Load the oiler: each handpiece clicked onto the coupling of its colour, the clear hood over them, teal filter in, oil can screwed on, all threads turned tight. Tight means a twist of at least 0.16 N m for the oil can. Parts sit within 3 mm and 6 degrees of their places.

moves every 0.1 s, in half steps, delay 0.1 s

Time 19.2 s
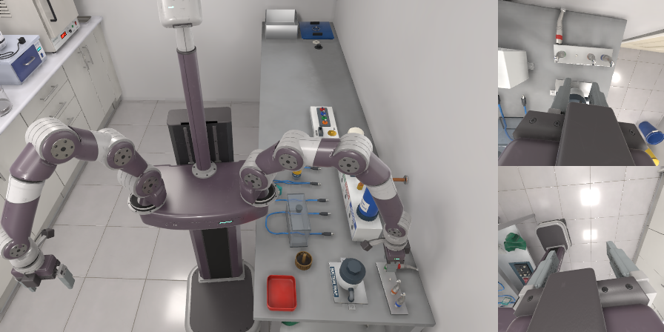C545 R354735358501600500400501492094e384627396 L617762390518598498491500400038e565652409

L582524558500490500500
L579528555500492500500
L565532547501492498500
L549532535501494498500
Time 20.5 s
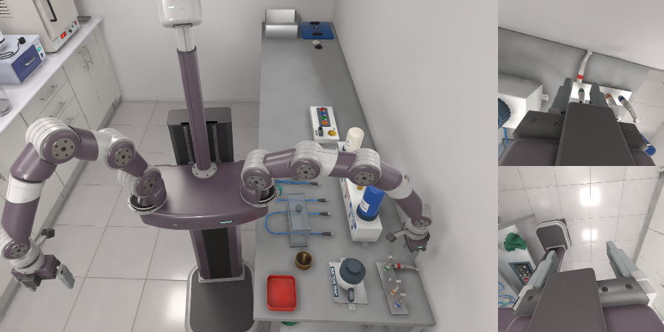C545 R354735358501600500400501492094e384627396 L642775407517599500501500400038e579676418

L513560498500504500500
L513574498
L506574500
L502564501
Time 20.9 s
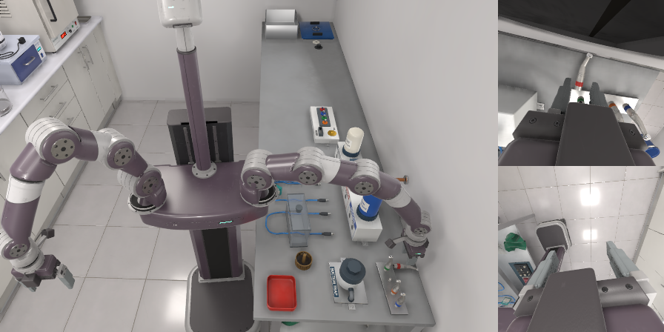C545 R354735358501600500400501492094e384627396 L644788407516599500499501400038e582690418

L497546501
L497528501
L497514501
hold
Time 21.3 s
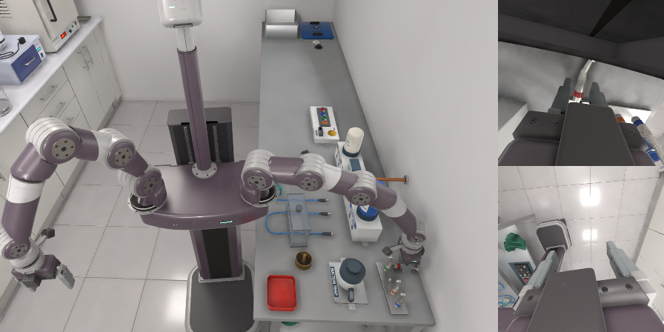C545 R354735358501600500400501492094e384627396 L644797407517599500499500400038e582697418

hold
hold
hold
L499502502
L499504502
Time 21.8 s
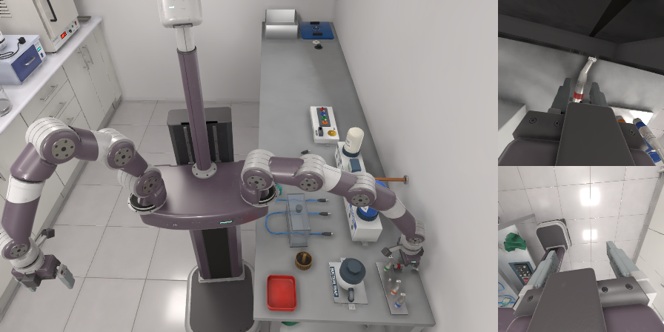C545 R354735358501600500400501492094e384627396 L644798407517599500499500400038e582698418

L497508501
L498506499
L500508500
L499506502
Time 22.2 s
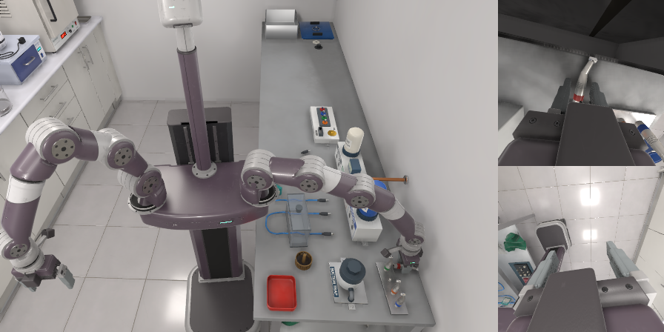C545 R354735358501600500400501492094e384627396 L645800407517599500499500400038e581701418

hold
hold
hold
L498496499500500500462
hold
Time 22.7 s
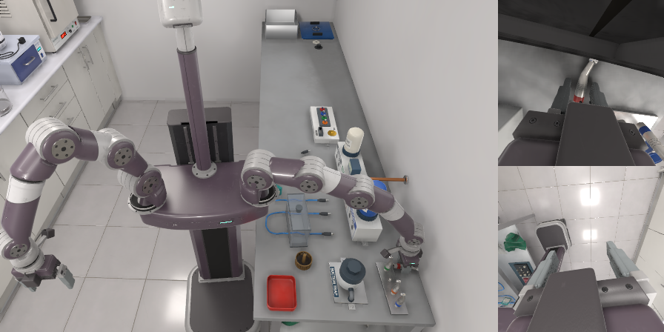C545 R354735358501600500400501492094e384627396 L644801407517599500499500400038e581701418

hold
hold
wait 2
L495476503
L491450501
